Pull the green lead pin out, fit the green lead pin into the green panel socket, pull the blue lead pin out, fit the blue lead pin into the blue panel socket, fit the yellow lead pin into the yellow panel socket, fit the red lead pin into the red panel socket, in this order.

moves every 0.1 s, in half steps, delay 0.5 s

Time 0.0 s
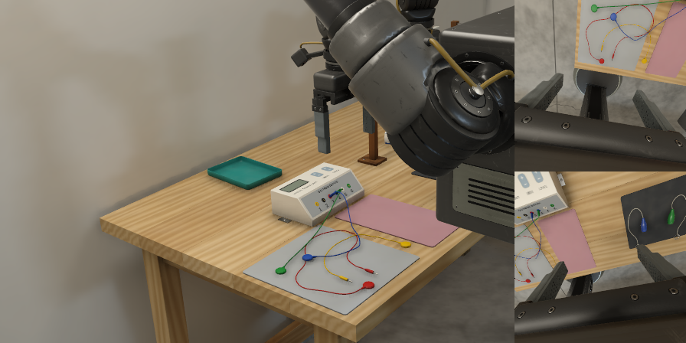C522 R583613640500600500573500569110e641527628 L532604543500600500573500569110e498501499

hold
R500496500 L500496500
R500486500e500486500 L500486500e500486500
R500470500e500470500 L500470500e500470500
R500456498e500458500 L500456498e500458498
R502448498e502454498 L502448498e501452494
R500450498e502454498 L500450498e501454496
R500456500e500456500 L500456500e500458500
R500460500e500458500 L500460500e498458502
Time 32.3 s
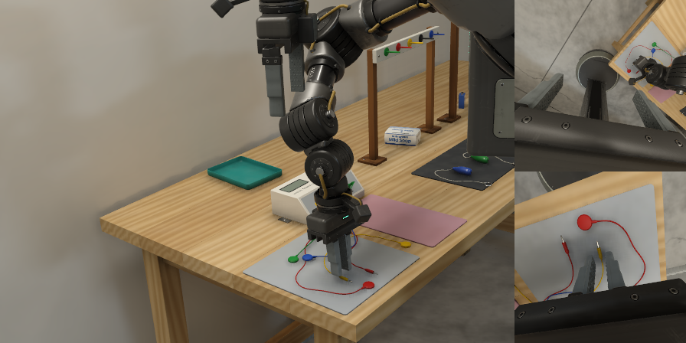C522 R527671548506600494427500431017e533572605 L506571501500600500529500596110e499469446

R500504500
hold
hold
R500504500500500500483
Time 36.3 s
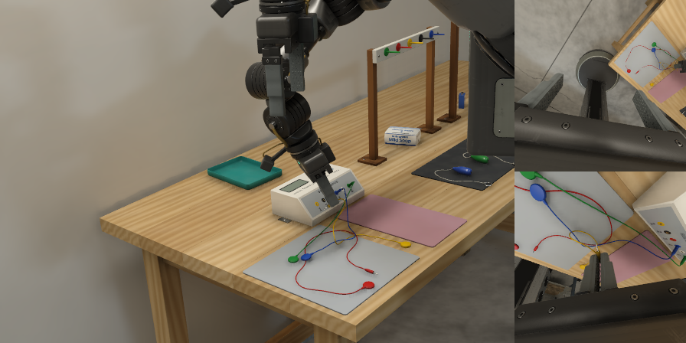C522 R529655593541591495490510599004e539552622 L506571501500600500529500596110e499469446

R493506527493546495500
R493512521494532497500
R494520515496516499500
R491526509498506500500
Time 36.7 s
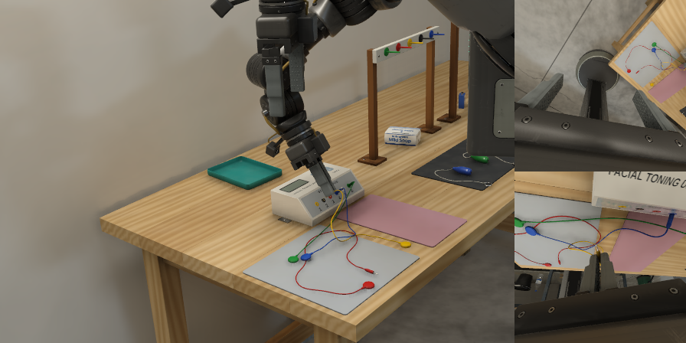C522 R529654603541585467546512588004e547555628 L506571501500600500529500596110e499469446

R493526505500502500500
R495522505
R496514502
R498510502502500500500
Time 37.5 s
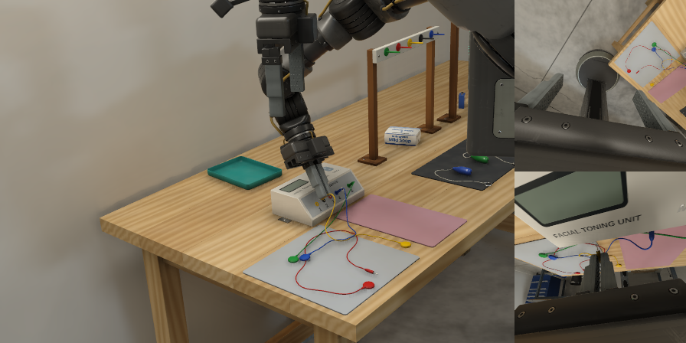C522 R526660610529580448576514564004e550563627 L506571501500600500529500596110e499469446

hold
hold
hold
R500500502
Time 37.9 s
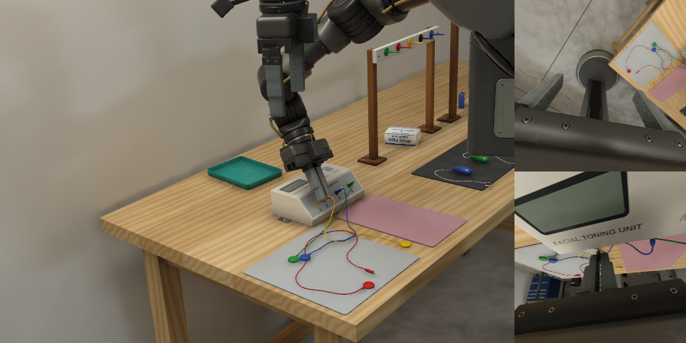C522 R526662611529581449576513564004e549564626 L506571501500600500529500596110e499469446

R498502502
R496504502
R495504505
R495504505
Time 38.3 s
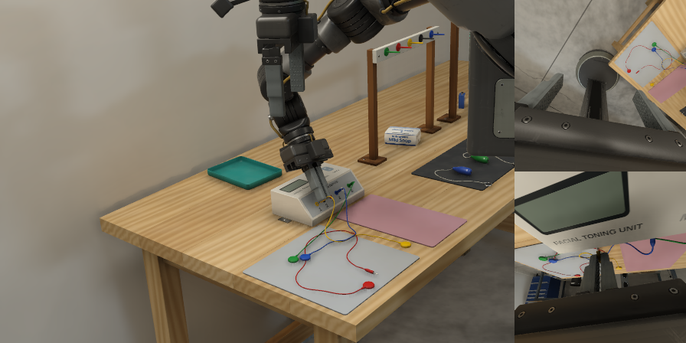C522 R526662611529581449576513564005e549564626 L506571501500600500529500596110e499469446

R495506505
R495506505
R495506505
hold
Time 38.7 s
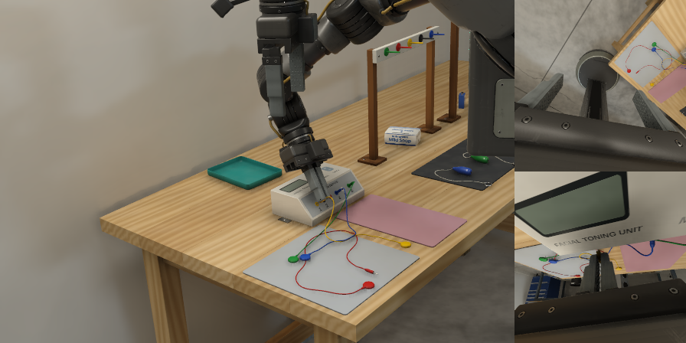C522 R525662611529581449576513564005e548564625 L506571501500600500529500596110e499469446

hold
hold
R496504502
R495506505
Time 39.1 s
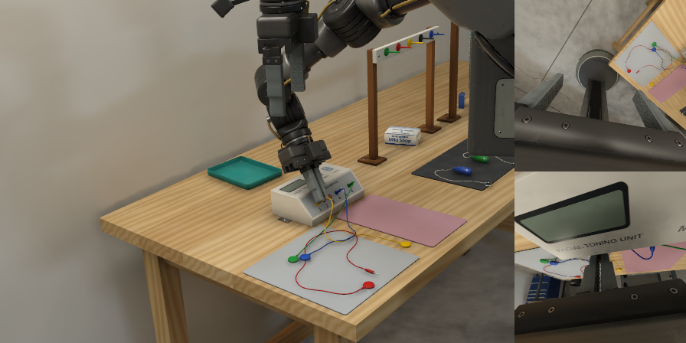C522 R525663612530580448576513564005e546565623 L506571500500600500529500596110e499469446

R493508507
R491510507
R491510507
R491508507
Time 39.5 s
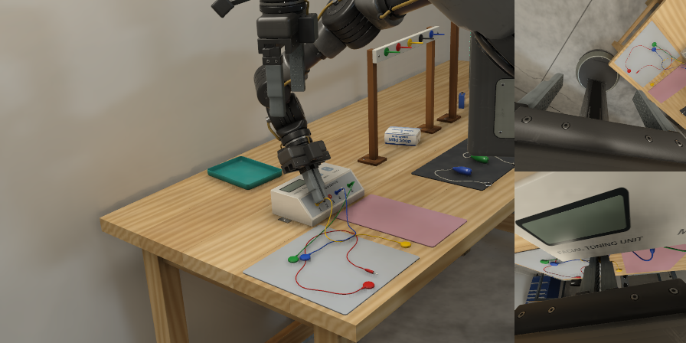C522 R524663612530580448576513564005e545566622 L506571500500600500529500596110e499469446

hold
hold
hold
hold
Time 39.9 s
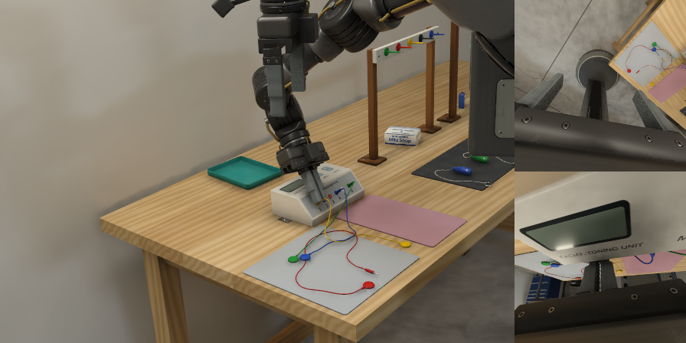C522 R524664613530580448576513564005e544567620 L506571500500600500529500596110e499469446

R495506505
R496504502
R498502500
R500500500500500502500
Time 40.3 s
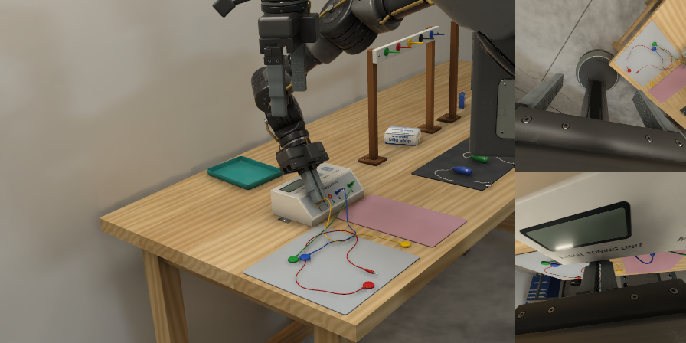C522 R524664613530580448576513564005e542568618 L507571500500600500529500596110e499469446

hold
hold
R498498498
hold
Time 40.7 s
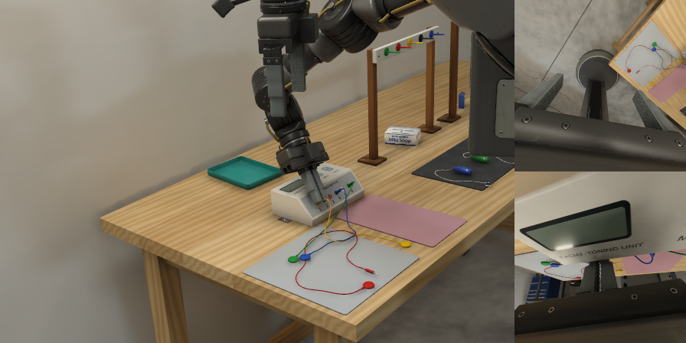C522 R524664613530580448576513564005e543567620 L506571500500600500529500596110e499469446

hold
R498498498500500500510
hold
hold
R502500500
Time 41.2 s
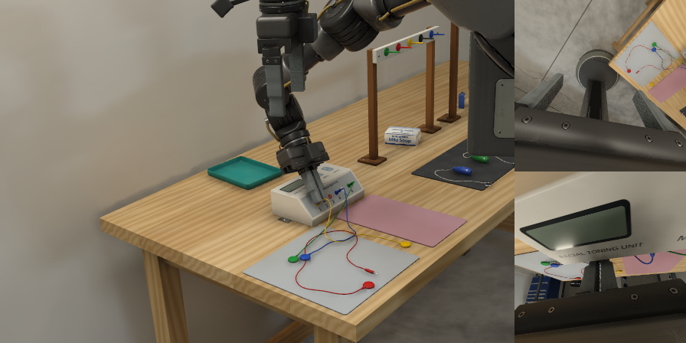C522 R524664613530581449576513564005e544566621 L506571501500600500529500596110e499469446

hold
hold
hold
R500500500
hold
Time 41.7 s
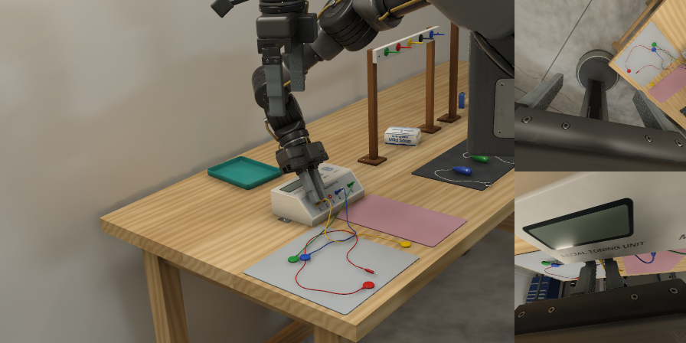C522 R523664613530581449576513564015e544566621 L506571501500600500529500596110e499469446

hold
R500496502
R501490504
R499482506
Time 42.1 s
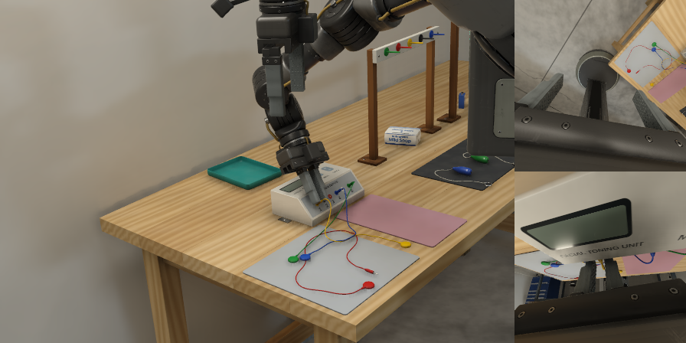C522 R524664613530581449576513564015e544566621 L506571501500600500529500596110e499469446

R497476506500498500507
R497478504500494502500
R500484498502488502500
R507492489504476503500
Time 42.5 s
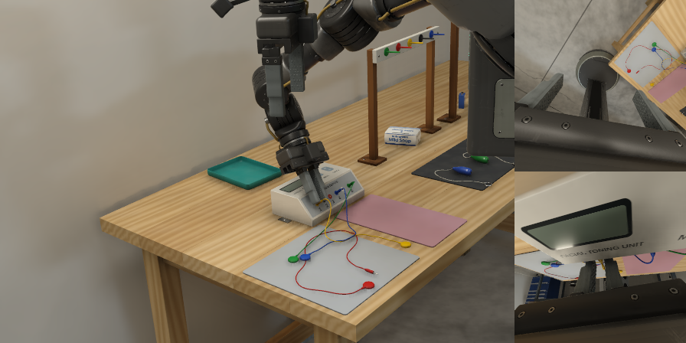C522 R524664613530581449576513564015e544566622 L506571501500600500529500596110e499469446

R511498478507464505500
R516500468507448507500
R517500462509436511500e488468502
R519500457510428513500e486466498
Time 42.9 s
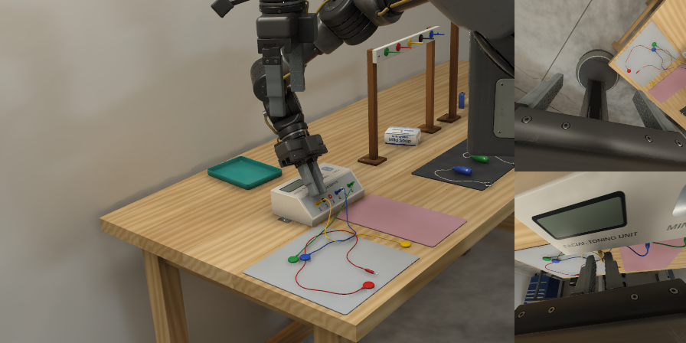C522 R523660614530581449575513565015e544563623 L506571501500600500529500596110e499469446

R516498454508424515500e481470492
R514500454506424517500e478476489
R514500454504424518500
R514500452500424518500
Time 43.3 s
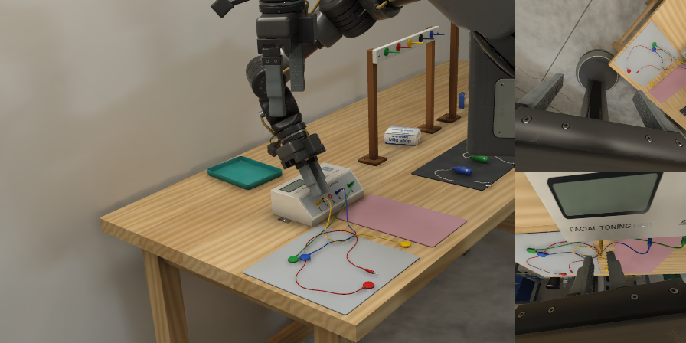C522 R525659610538584461556513582022e544559624 L506571501500600500529500596110e499469446

R512500452498424516500
R510500450496424517500e488510485
R510500448494424517500
R511502446492424515500
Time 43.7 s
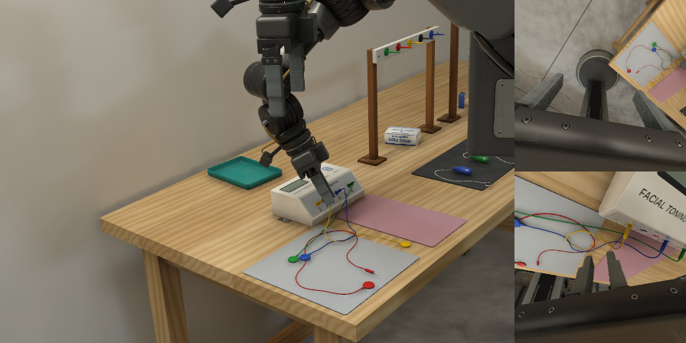C522 R529659601542590489504510599022e540553623 L506571500500600500529500596110e499469446

R511500446490424513500
R511502444487424512500
R511504442485422510500
R513508442485424508500e503530494
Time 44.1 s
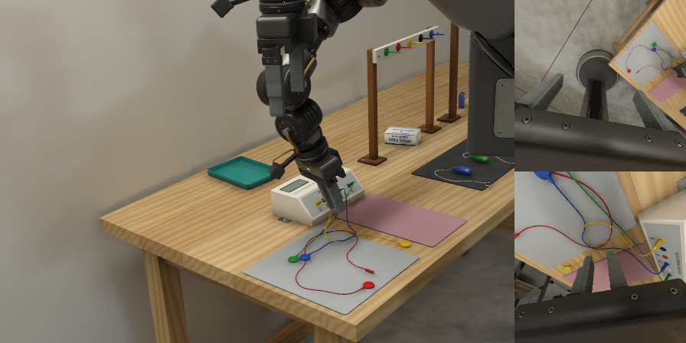C522 R531659591531595509450508586022e537552620 L506571501500600500529500596110e499469446

R513514442483424506500e508532497
R515520442482424504500
R515520442482424502500
R517518439482426500500
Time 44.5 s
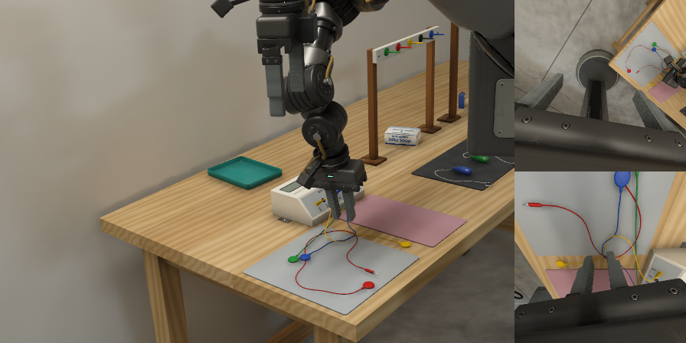C522 R533659580514598514411506546022e534553617 L506571501500600500529500596110e499469446

R513512444484430498500
R514506454485440496500
R512502464490452497500
R507500477492468497500
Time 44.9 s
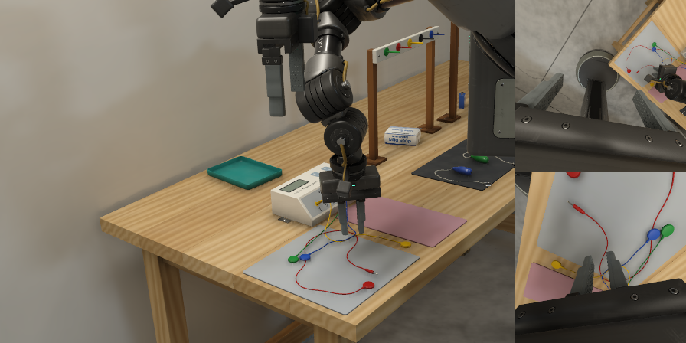C522 R536662568503600507400504492022e535559615 L506571501500600500529500596110e499469446

R506500485496482499500e491496493
R503500494498492498500
hold
hold
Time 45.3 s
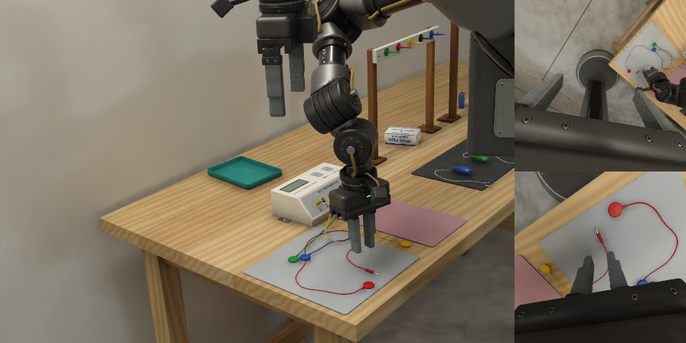C522 R539665557504600497417501445022e534563612 L506571500500600500529500596110e499469446

hold
R498504500500502500495
R498510500
R500518500500500500500
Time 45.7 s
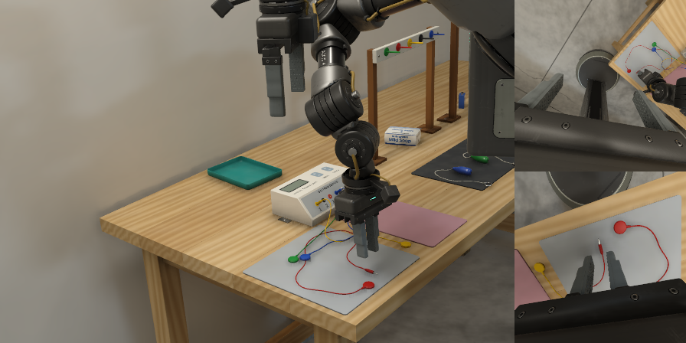C522 R541665553506600494427500432022e533563610 L506571501500600500529500596110e499469446

R500524500
R498526498500498502500
R498524498
R498520500
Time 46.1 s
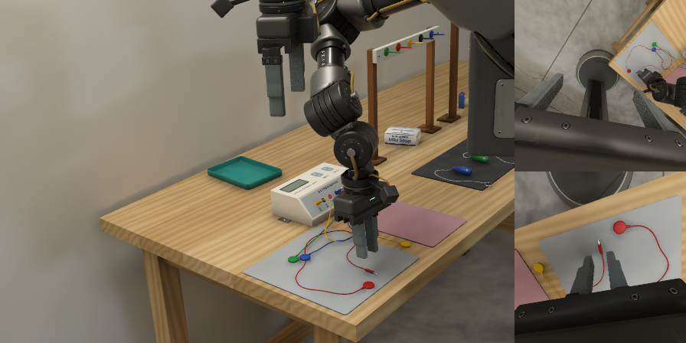C522 R540666553506600494426500432018e533563610 L506571501500600500529500596110e499469446

R502518500
R500516500
R500512500
R500508500
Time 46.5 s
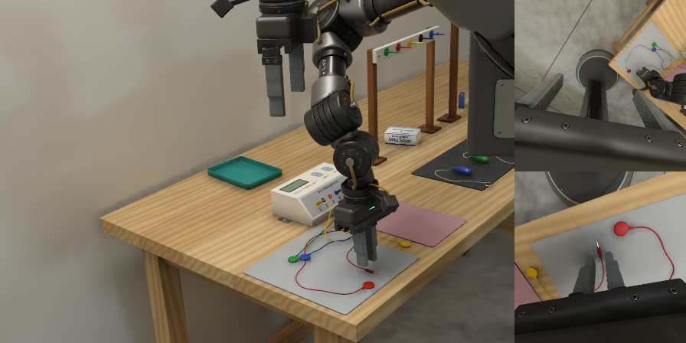C522 R540671553506600494427500432017e534568609 L506571501500600500529500596110e499469446

R500506498
hold
hold
R500504498500500500483
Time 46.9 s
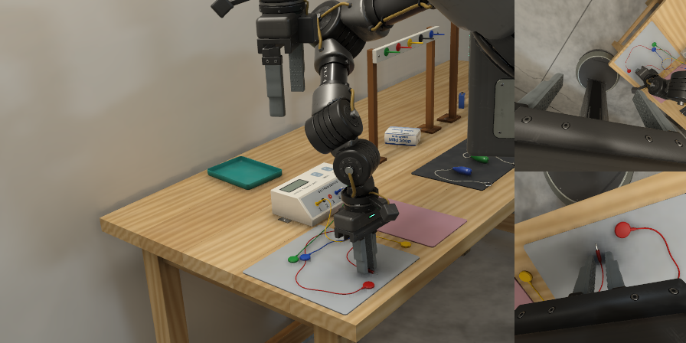C522 R540674553506600494427500432017e535570609 L506571501500600500529500596110e499469446

hold
hold
R502504500
hold
hold
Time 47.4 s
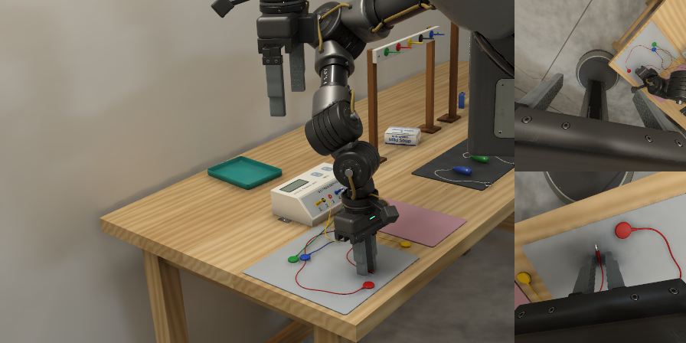C522 R540675553506600494427500432017e535570609 L506571501500600500529500596110e499469446

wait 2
R500494500
R500484500
R500464500
R500448500500502500500
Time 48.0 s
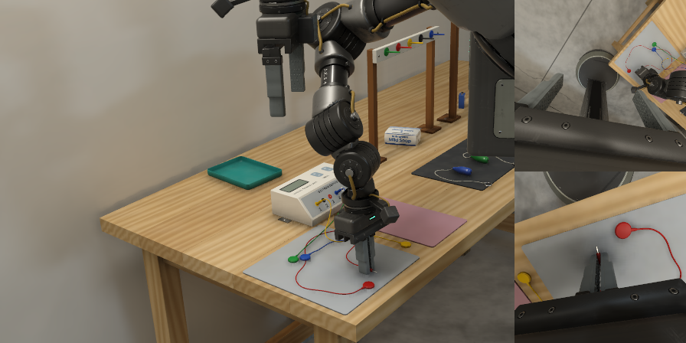C522 R540675553505600494427500432004e535570609 L506571500500600500529500596110e499469446

R499438506502510500500
R498440514504520499500e489452511
R497454527506534501500e496458515
R497468539510546503500
R496482551515560504500
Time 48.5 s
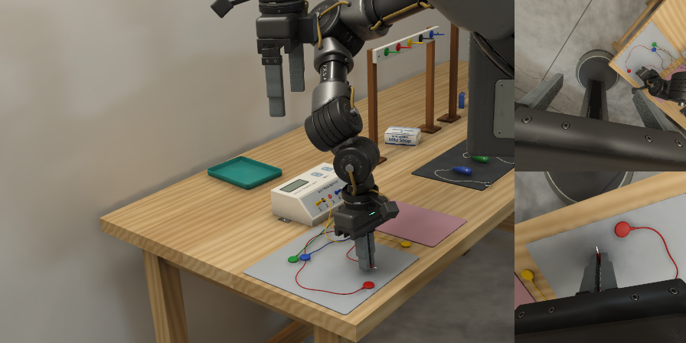C522 R540671553506600494427500432004e534568609 L506571501500600500529500596110e499469446

R495492559517572504500
R496498563518576500500
R498498563518578498500e503482510
R498498563520580496500e503484510
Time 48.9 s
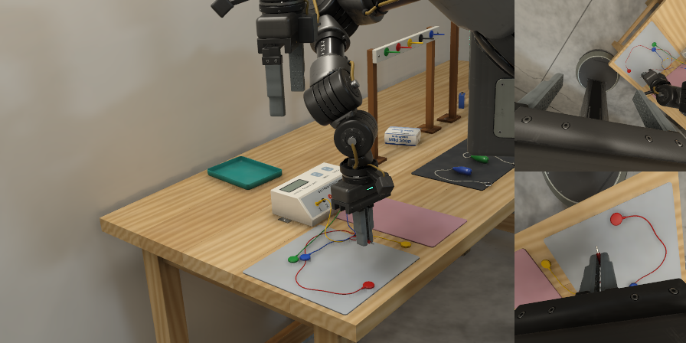C522 R539659557503600496416501446004e533558613 L506571500500600500529500596110e499469446

R498498561517578492500e510488513
R501496558515578490500e514488518
R502496560515580488500
R503496558512578486500
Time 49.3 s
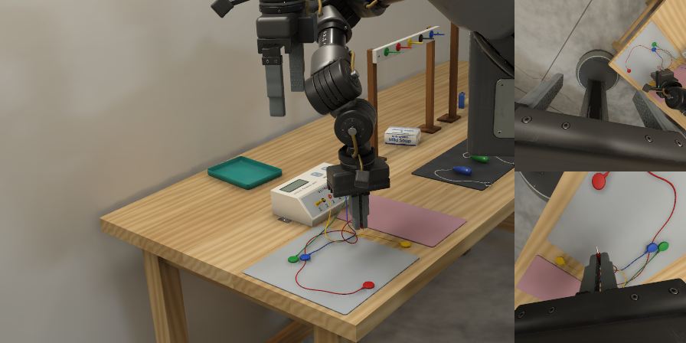C522 R539657567502600505401503487004e535556616 L506571501500600500529500596110e499469446

R501496558510578485500
R501496556508578485500
R501496554506578483500
R501498552504578481500e529496525
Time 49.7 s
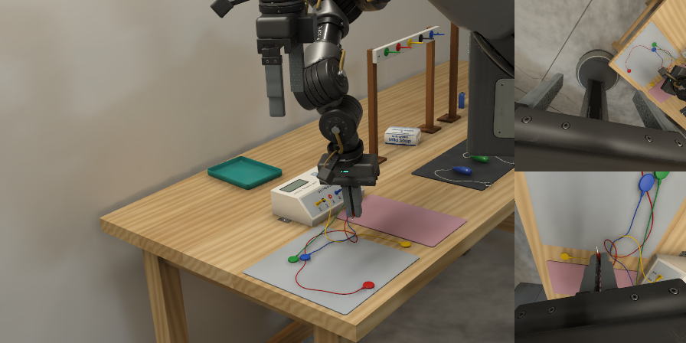C522 R538656580513598514410506544004e537553619 L506571500500600500529500596110e499469446

R501498552502578482500
R498496551498576482500
R498496549496578482500
R496496549494578485500
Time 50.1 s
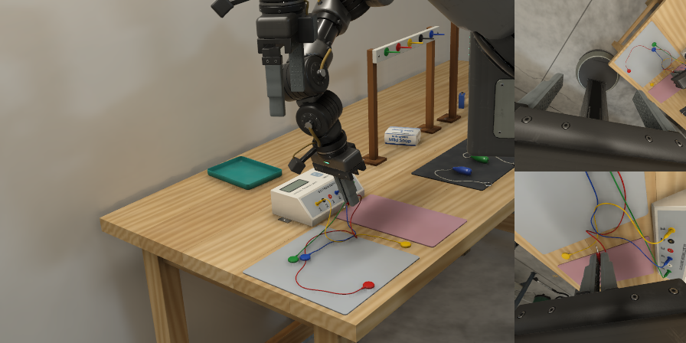C522 R539656592530595509449508586004e543552625 L506571501500600500529500596110e499469446

R494496547492576485500
R493496543490568487500
R493498537491560491500
R492506529491544495500
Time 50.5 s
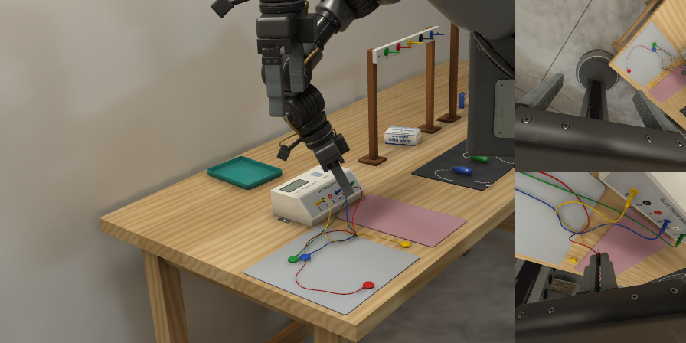C522 R538655603542590489504510599004e550552631 L506571501500600500529500596110e499469446

R493512523494532497500
R492520515498518498500
R491526509
R491526507
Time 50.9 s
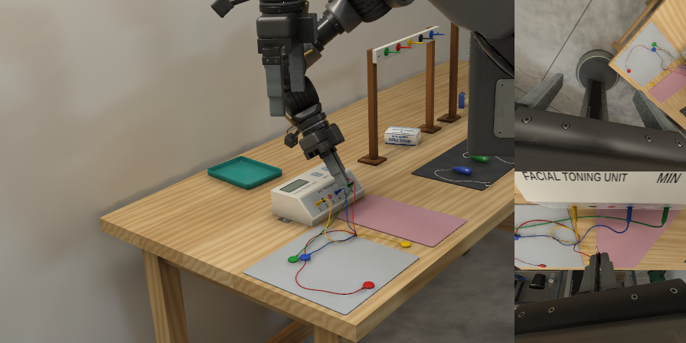C522 R537654613539584461556512582004e557555634 L506571501500600500529500596110e499469446

R495522505500500500500
R496516502
R498510502
hold
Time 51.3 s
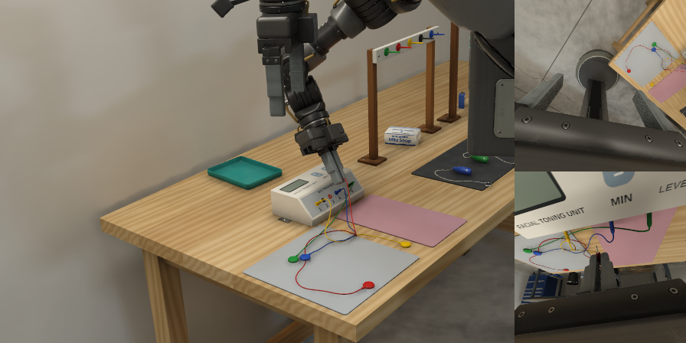C522 R536656618530580449575513564004e558559634 L506571501500600500529500596110e499469446

hold
hold
hold
R498500500
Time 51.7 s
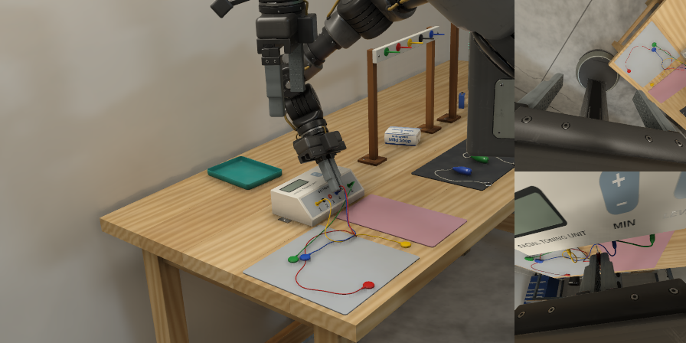C522 R534661619530580448576513564004e554563631 L506571501500600500529500596110e499469446

R496504502
R495506505
R495506505
R497504504
R497506504
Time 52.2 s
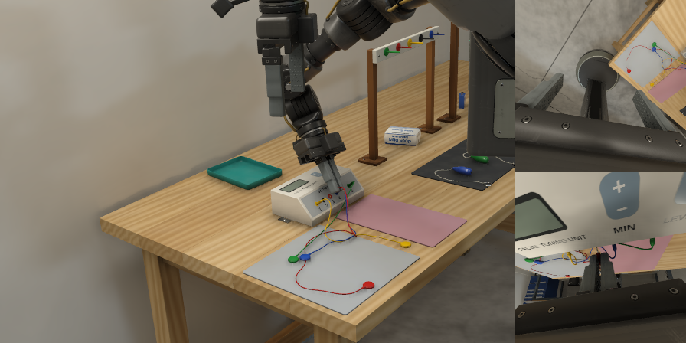C522 R534662620529581449576513564004e554563630 L506571501500600500529500596110e499469446

hold
hold
hold
R498504502
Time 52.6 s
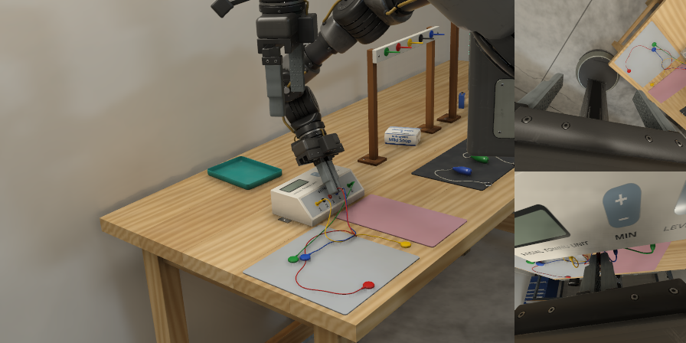C522 R533662620530580448576513564004e552565628 L506571501500600500529500596110e499469446

R500500500
R502498498
R504494498
hold
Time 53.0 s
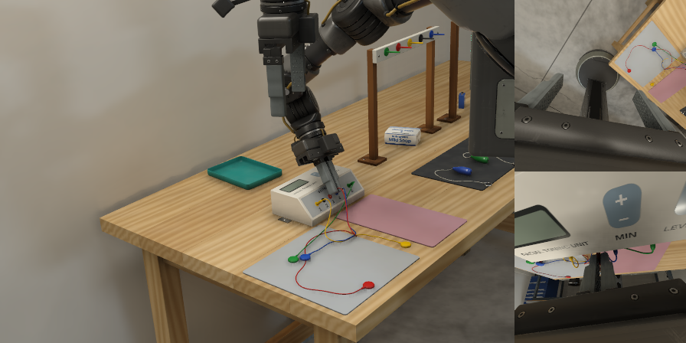C522 R533663620530580448576513564004e551565627 L506571500500600500529500596110e499469446

R502496500
R496500502
R493504505
R495506505e485504490
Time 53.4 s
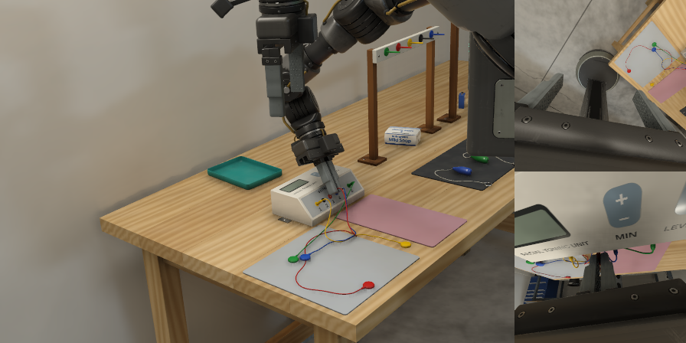C522 R533662620530580449576513564004e552564628 L506571501500600500529500596110e499469446

R497506504e489500493
hold
hold
hold
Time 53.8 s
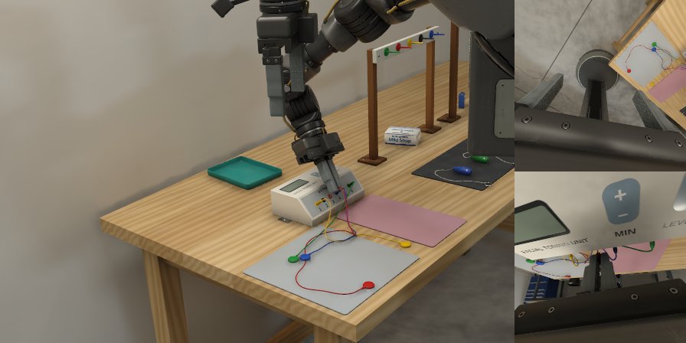C522 R533662620529580448576513564004e552564629 L506571500500600500529500596110e499469446

R498502502
R500500500
R504496498
R506496497
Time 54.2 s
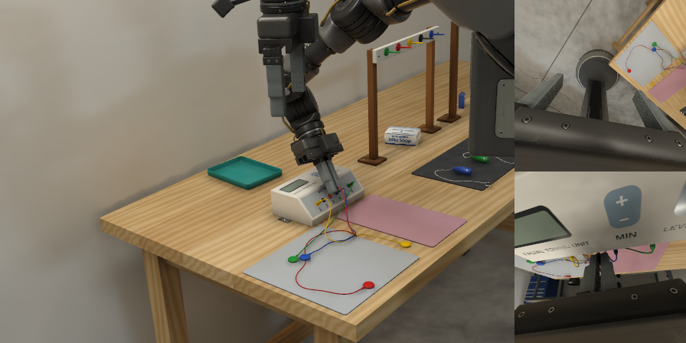C522 R533662620530580448576513564004e550564627 L506571500500600500529500596110e499469446

R505498495
R503502496
R500506500
R494508503
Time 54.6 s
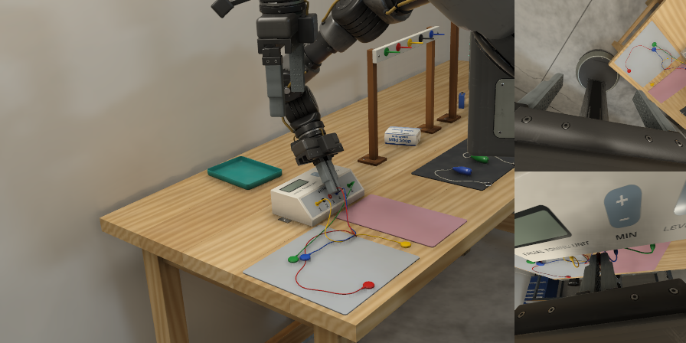C522 R533662620530580449576513564004e552563629 L506571501500600500529500596110e499469446

R495508505
R497506504
hold
hold
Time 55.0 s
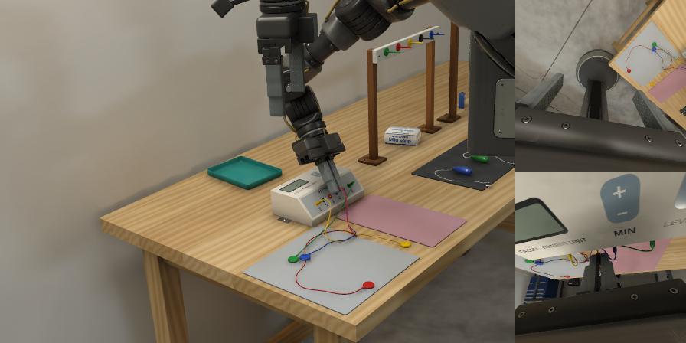C522 R534662620529580449576513564005e553564629 L506571500500600500529500596110e499469446

hold
hold
R498502502
R500500500
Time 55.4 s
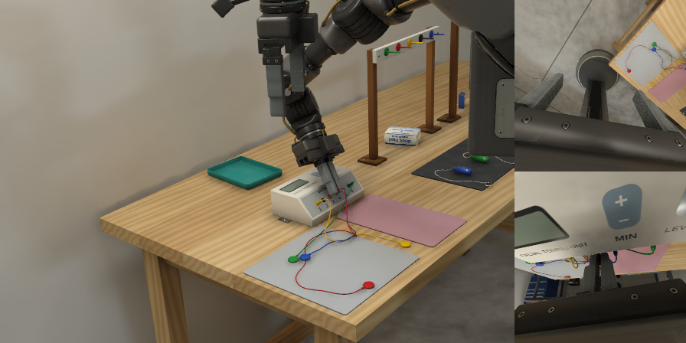C522 R533663620530580448576513564005e551565627 L506571500500600500529500596110e499469446

R502496498
R503494496
hold
R498496498
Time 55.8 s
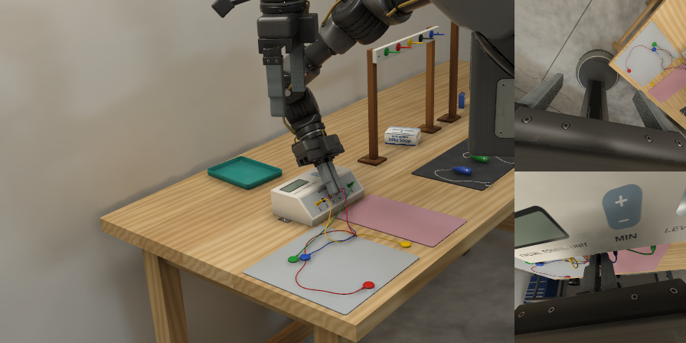C522 R533663620530580448576513564005e551565627 L506571500500600500529500596110e499469446

R494500501
R492504503
R495506505
R497506504
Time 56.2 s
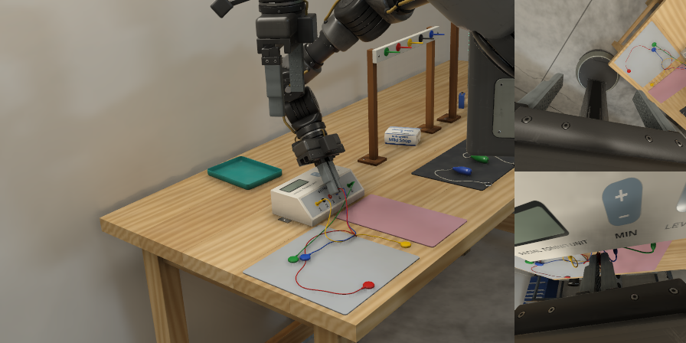C522 R534662620530581449576513564005e553564629 L506571501500600500529500596110e499469446

R497506504
hold
hold
hold
